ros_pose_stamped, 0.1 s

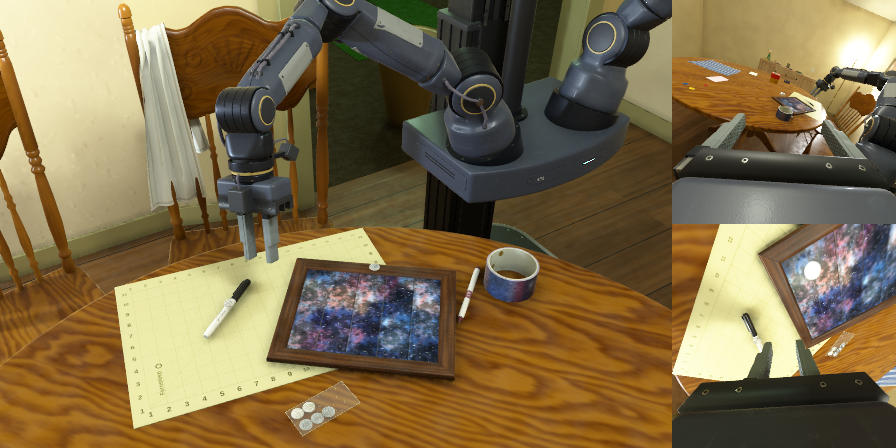R 245 -746 104, 32 -13 -94, 83 52 22, 33. L 425 45 209, 12 -99 -7, -96 -13 26, 110. Camera 1018 -1019 779, -70 37 -61, 48 88 -2
right_pose: {position: {x: 0.2449, y: -0.7462, z: 0.1044}, orientation: {x: 0.491, y: 0.853, z: 0.026, w: 0.174}}
right_gripper: {position: 0.0327}
left_pose: {position: {x: 0.4253, y: 0.0452, z: 0.2093}, orientation: {x: 0.607, y: -0.410, z: 0.447, w: 0.514}}
left_gripper: {position: 0.1100}

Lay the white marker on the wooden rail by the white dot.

right_pose: {position: {x: 0.2382, y: -0.7794, z: 0.0838}, orientation: {x: 0.453, y: 0.869, z: -0.048, w: 0.194}}
left_pose: {position: {x: 0.4253, y: 0.0451, z: 0.2092}, orientation: {x: 0.606, y: -0.410, z: 0.447, w: 0.515}}
